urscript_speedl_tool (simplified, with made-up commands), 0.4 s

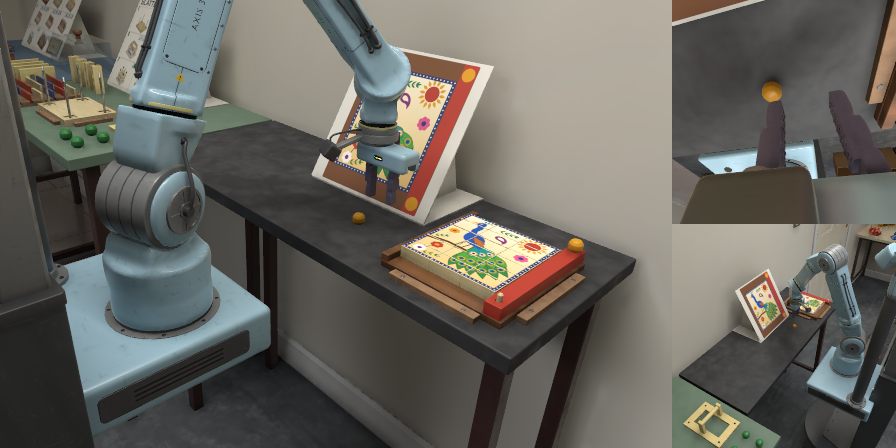R 81 377 895, 1 100 -1, 69 -1 -72, 35. Base. Camera 443, 2 45 90, 100 -4 0

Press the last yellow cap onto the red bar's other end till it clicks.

speedl(in_tool([-0.032, -0.068, 0.049, -0.01, 0.01, 0.00]), a=5)
rq_move(131)
set_base([0.000, 0.000, 0.000])
